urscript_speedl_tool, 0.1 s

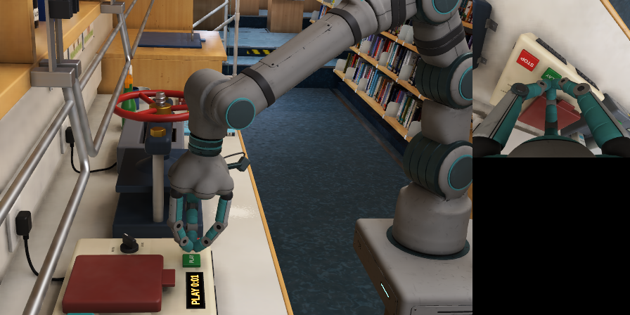R -58 548 1017, -10 100 -1, 21 1 -98, 0, tips 0 -9 179, 9 5 179, -8 5 180. Camera 663, 1 35 94, 100 -4 0

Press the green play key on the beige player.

speedl(in_tool([0.000, -0.001, -0.079, 0.00, 0.00, 0.00]), a=5)
rq_move(255)
set_thumb([0.000, -0.119, 0.040])
set_index([0.107, 0.061, 0.045])
set_middle([-0.105, 0.065, 0.045])
